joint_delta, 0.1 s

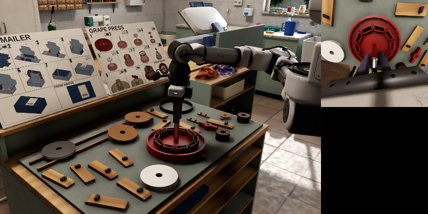R joints 63 95 -79 122 -80 96 -147, 642 -11 1010, 0 0 -100, 45 -89 0, 27. Torso joints 668. Base. Camera 94 712 1412, 61 -70 -37, -75 -66 2

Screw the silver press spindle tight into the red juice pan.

R500501501500500500493473 B500500500
